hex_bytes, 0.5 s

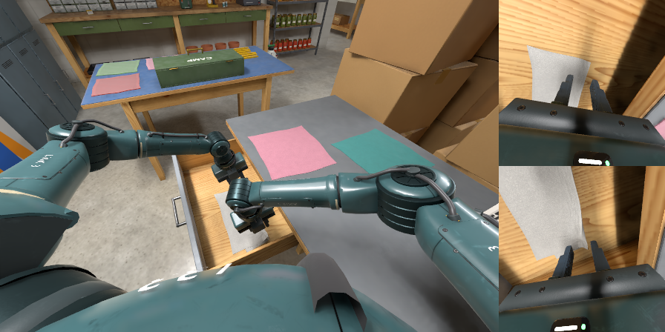R 33 558 279, 25 96 12, 89 -27 37, 33. L -43 556 454, 25 96 9, 89 -27 38, 33. Base. Head 18 46. Camera 1282, 0 72 70, 100 0 0

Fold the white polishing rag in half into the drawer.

81A7A9507AD57FA801A2C8037A3510ACB8037F3A2B800800800800800
